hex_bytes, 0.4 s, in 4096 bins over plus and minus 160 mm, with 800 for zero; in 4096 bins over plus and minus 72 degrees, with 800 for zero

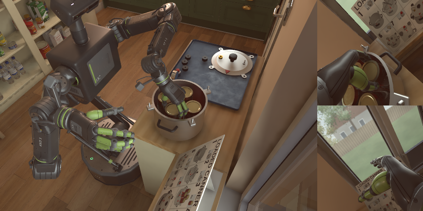R -112 487 355, 92 25 29, 34 -20 -92, 96, tips 15 -12 123, 21 106 124, 4 106 125, -13 107 122, -28 104 102. L 29 742 594, 2 100 1, -80 1 60, 64, tips 15 -7 125, 24 -85 126, 6 -85 126, -10 -42 56, -22 -42 51. Base. Camera 898, -3 77 64, 100 4 0

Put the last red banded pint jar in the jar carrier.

8007FF7FB80080080000080080080080080080080080080080080080080080080080080991D8008008007D8800800800800800800800800800800800800800800800800800800
